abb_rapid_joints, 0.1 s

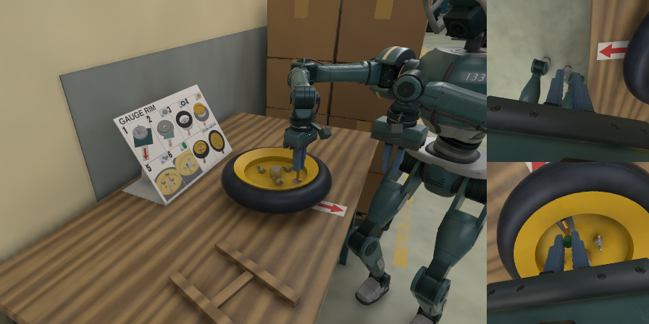R joints 92 36 -91 84 -88 90 125, 529 -185 122, 1 1 -100, 97 22 1, 12. L joints 93 21 -79 95 -86 101 -97, 441 41 184, 0 -1 -100, 15 -99 1, 14. Torso joints 339. Base. Camera 1141 376 584, -52 -71 -48, -80 60 -2
T_ROB_R: MoveAbsJ [92.3,36.1,-90.7,84.1,-88.3,90.4,125.1], vmax, fine, tool0;
T_ROB_R: g_MoveTo 12.3;
T_ROB_L: MoveAbsJ [92.5,21.1,-79.1,95.5,-86.1,100.9,-96.6], vmax, fine, tool0;
T_ROB_L: g_MoveTo 13.9;
Set_torso [339.4];
Set_base [0.0,0.0,0.0];

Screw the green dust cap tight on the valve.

T_ROB_R: MoveAbsJ [92.3,36.1,-90.6,84.2,-88.5,90.5,143.7], vmax, fine, tool0;
T_ROB_R: g_MoveTo 0.0;
